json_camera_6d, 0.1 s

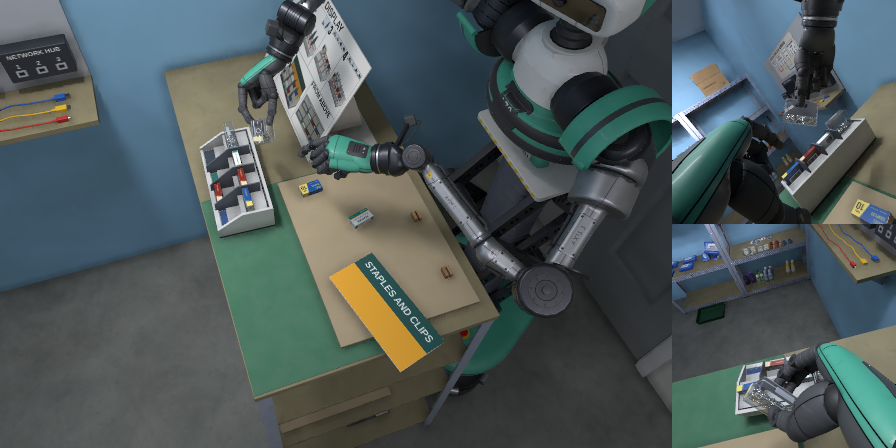R -160 -223 1183, 13 97 21, -96 7 28, 19, tips 15 29 124, 24 63 125, 6 63 125, -10 42 56, -22 42 51. L -31 -127 1167, -56 30 77, 80 46 39, 53, tips 15 0 124, 15 -93 125, 6 -43 74, -10 -40 66, -21 -39 60. Base. Camera 1926, 3 -57 -82
{"right": {"position": [-0.160, -0.223, 1.183], "rotation": [-0.255, 0.232, -0.939, -0.959, 0.067, 0.277], "gripper": 0.019, "thumb": [0.015, 0.029, 0.124], "index": [0.024, 0.063, 0.125], "middle": [0.006, 0.063, 0.125], "ring": [-0.010, 0.042, 0.056], "little": [-0.022, 0.042, 0.051]}, "left": {"position": [-0.031, -0.127, 1.167], "rotation": [0.235, -0.835, 0.497, 0.798, 0.458, 0.392], "gripper": 0.053, "thumb": [0.015, 0.000, 0.124], "index": [0.015, -0.093, 0.125], "middle": [0.006, -0.043, 0.074], "ring": [-0.010, -0.040, 0.066], "little": [-0.021, -0.039, 0.060]}, "base": [0.000, 0.000, 0.000]}

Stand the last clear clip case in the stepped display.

{"right": {"position": [-0.181, -0.226, 1.191], "rotation": [-0.174, 0.325, -0.929, -0.977, 0.058, 0.204], "gripper": 0.004, "thumb": [0.016, 0.040, 0.120], "index": [0.023, 0.057, 0.124], "middle": [0.006, 0.056, 0.123], "ring": [-0.010, 0.042, 0.056], "little": [-0.022, 0.042, 0.051]}, "left": {"position": [-0.023, -0.119, 1.174], "rotation": [0.372, -0.720, 0.586, 0.815, 0.556, 0.165], "gripper": 0.053, "thumb": [0.015, 0.000, 0.124], "index": [0.015, -0.093, 0.125], "middle": [0.006, -0.043, 0.074], "ring": [-0.010, -0.040, 0.066], "little": [-0.022, -0.039, 0.059]}, "base": [0.000, 0.000, 0.000]}
